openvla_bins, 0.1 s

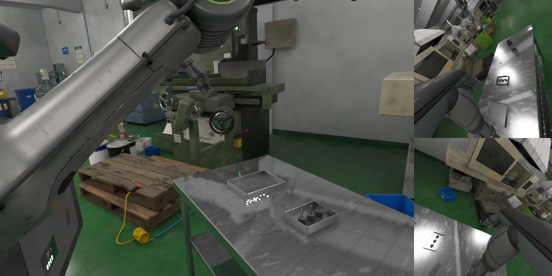R 235 -283 499, 6 96 28, 97 -13 22, 114, tips 18 -13 147, 25 124 148, 5 125 149, -15 125 145, -33 123 122. L -73 -161 906, 24 89 38, -91 7 41, 114, tips 18 13 147, 25 -124 148, 5 -125 149, -15 -125 145, -33 -123 122. Camera 1310, -7 -96 -28

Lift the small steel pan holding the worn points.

128 128 128 128 128 128 255 128 128 128 128 128 128 128 128 128 128 128 128 128 128 128 142 140 127 131 135 128 255 128 128 128 128 128 128 128 128 128 128 128 128 128 128 128
